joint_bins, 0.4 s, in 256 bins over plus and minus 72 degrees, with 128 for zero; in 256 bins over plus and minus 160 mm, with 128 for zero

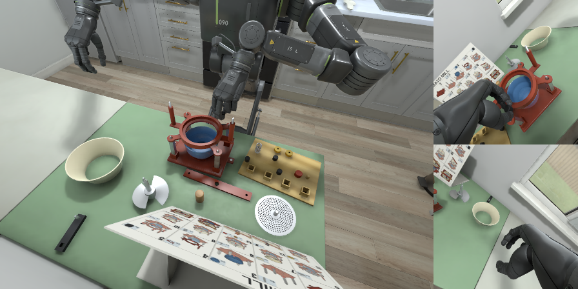R joints 122 88 -111 125 71 -66 41, 413 -374 231, 0 0 -100, 100 -1 0, 34, tips 15 22 124, 24 71 125, 7 71 125, -10 40 66, -22 39 60. L joints 75 37 -79 130 42 -89 73, 404 66 157, 1 0 -100, -97 25 -1, 10, tips 15 -33 125, 24 -57 125, 6 -59 125, -10 -43 56, -22 -42 51. Torso joints 271. Base. Camera 866 191 562, -62 -19 -76, -32 95 3

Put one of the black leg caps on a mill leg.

128 128 128 128 128 128 128 90 128 128 128 128 128 128 128 128 128 128 128 128 128 128 128 133 98 125 97 125 121 136 0 128 128 128 128 128 128 128 128 128 128 128 128 128 128 128 128 128 128 128
